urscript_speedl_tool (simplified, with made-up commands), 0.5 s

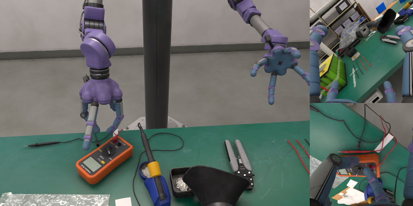R -173 640 666, -1 96 -29, 99 -3 -15, 22, tips 0 -21 179, 143 0 160, 0 20 179, -146 0 158. L 477 566 853, -22 7 -97, -97 -13 21, 195, tips 0 110 179, 110 0 179, 0 -110 179, -110 0 179. Camera 723, 0 62 78, 100 0 0

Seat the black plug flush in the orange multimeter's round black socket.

right: speedl(in_tool([0.013, -0.031, 0.019, -0.19, -0.12, -0.60]), a=5)
right: rq_move(227)
right: set_thumb([0.000, 0.000, 0.000])
right: set_index([-0.002, 0.000, 0.002])
right: set_middle([0.000, 0.000, 0.000])
right: set_ring([0.000, 0.000, 0.000])
left: speedl(in_tool([0.000, 0.000, 0.000, 0.00, 0.00, 0.00]), a=5)
left: rq_move(0)
left: set_thumb([0.000, 0.000, 0.000])
left: set_index([0.000, 0.000, 0.000])
left: set_middle([0.000, 0.000, 0.000])
left: set_ring([0.000, 0.000, 0.000])
